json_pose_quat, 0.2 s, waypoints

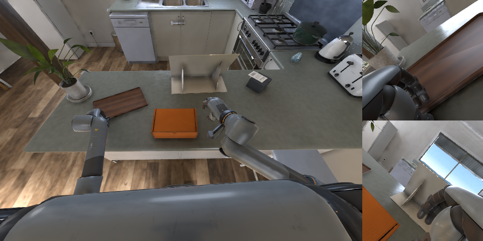R 455 -151 191, 41 8 -91, 89 19 42, 35, tips 16 21 123, 26 72 125, 6 73 124, -15 73 121. L 562 450 20, 17 7 -98, -90 -40 -18, 20, tips 16 -29 123, 25 -65 124, 6 -66 125, -14 -66 121. Base. Head -4 57. Camera 119 -4 651, 54 -4 -84, -7 -100 0
{"right": {"position": [0.455, -0.151, 0.191], "rotation": [0.138, 0.615, 0.758, 0.166], "gripper": 0.035, "thumb": [0.016, 0.021, 0.123], "index": [0.026, 0.072, 0.125], "middle": [0.006, 0.073, 0.124], "ring": [-0.015, 0.073, 0.121]}, "left": {"position": [0.562, 0.450, 0.020], "rotation": [0.074, -0.836, 0.541, -0.055], "gripper": 0.020, "thumb": [0.016, -0.029, 0.123], "index": [0.025, -0.065, 0.124], "middle": [0.006, -0.066, 0.125], "ring": [-0.014, -0.066, 0.121]}, "base": [0.000, 0.000, 0.000], "head": [-0.065, 1.000]}

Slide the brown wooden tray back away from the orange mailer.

{"right": {"position": [0.455, -0.152, 0.191], "gripper": 0.036, "middle": [0.006, 0.073, 0.125]}, "left": {"position": [0.562, 0.450, 0.019], "gripper": 0.021, "thumb": [0.016, -0.028, 0.123], "index": [0.026, -0.065, 0.124], "ring": [-0.014, -0.065, 0.121]}}
